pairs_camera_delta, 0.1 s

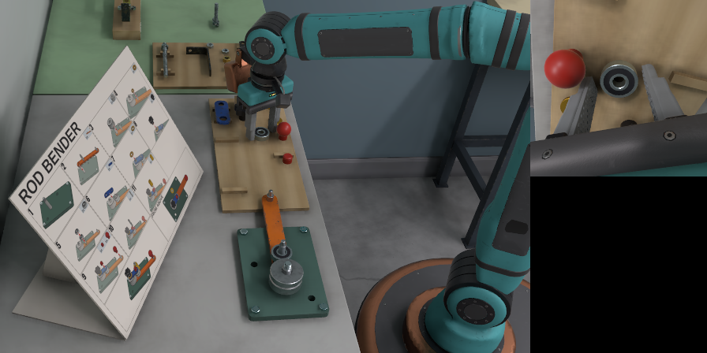R -8 -101 1441, -9 75 66, -81 33 -48, 48. Camera 899, 9 -75 -66

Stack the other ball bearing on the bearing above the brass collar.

position x=+0 y=+3 z=+3 rotation rx=+0.0 ry=-0.1 rz=+0.1
